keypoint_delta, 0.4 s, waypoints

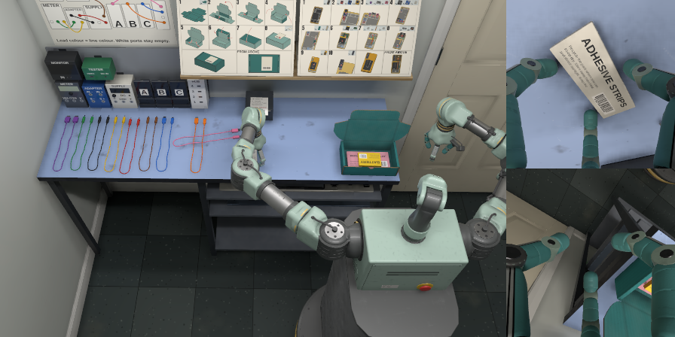R 682 1496 1116, 7 100 0, -100 7 -2, 52, tips 0 -34 147, 29 17 147, -29 17 147. L -14 1607 1182, 0 100 0, -100 0 -4, 76, tips 0 46 146, 40 -23 146, -39 -23 146. Base. Camera 2421, -1 82 57, 100 1 0

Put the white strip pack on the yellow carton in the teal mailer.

R500500500504500500495501500t500500500i500500500m499501501 L500502500509500501490501500t500495500i496502501m504502500 B500499500
